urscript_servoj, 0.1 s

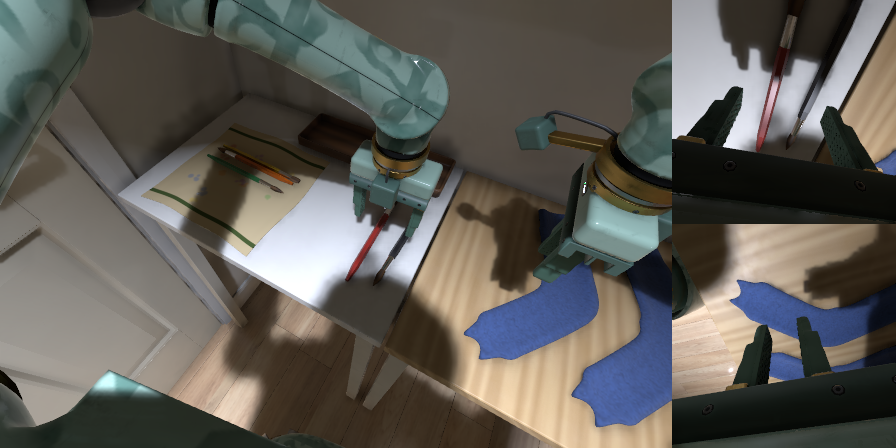R joints 104 41 -84 121 -125 118 141, 430 -149 941, 0 -1 -100, 98 -19 0, 26. L joints 121 13 -122 97 127 -72 87, 493 48 858, 0 0 -100, -15 -99 0, 77. Torso joints 233. Base. Head 19 54. Camera 181 23 1257, 55 19 -81, 33 -95 0
servoj([1.8211, 0.7140, -1.4706, 2.1092, -2.1825, 2.0578, 2.4693]) # right
rq_move(195) # right
servoj([2.1187, 0.2316, -2.1298, 1.6999, 2.2101, -1.2650, 1.5103]) # left
rq_move(76) # left
set_torso([0.233])
set_base([0.000, 0.000, 0.0000])
set_head([0.3326, 0.9429])

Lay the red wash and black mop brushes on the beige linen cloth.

servoj([2.1212, 0.2027, -2.1292, 1.6860, 2.2269, -1.2495, 1.5803]) # left
set_base([0.000, 0.000, 0.0002])
